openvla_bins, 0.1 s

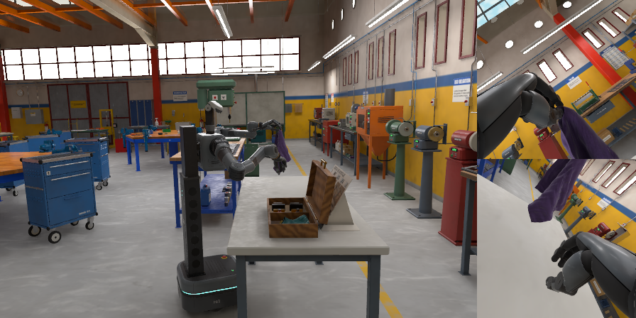R 293 87 2468, 18 93 31, 54 -35 76, 30, tips 17 24 123, 26 71 124, 6 70 125, -13 40 66. L 314 -227 2720, 81 58 -13, -53 80 27, 0, tips 17 -43 121, 24 -58 125, 6 -53 123, -14 -43 56. Base. Camera 1429, -3 -99 -15

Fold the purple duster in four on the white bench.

126 125 141 123 126 127 66 128 128 128 128 128 128 128 127 128 128 128 128 128 128 128 128 128 128 0 128 128 128 128 128 128 128 128 128 128 128 128 128 128 128
